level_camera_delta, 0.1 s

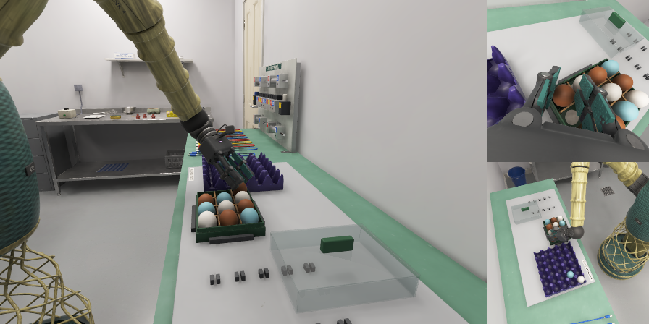R -9 262 685, 62 66 -43, -58 1 -82, 38. Base. Camera 355, 0 30 95, 100 0 0

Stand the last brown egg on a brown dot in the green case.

R499508499500500500497 B500500500
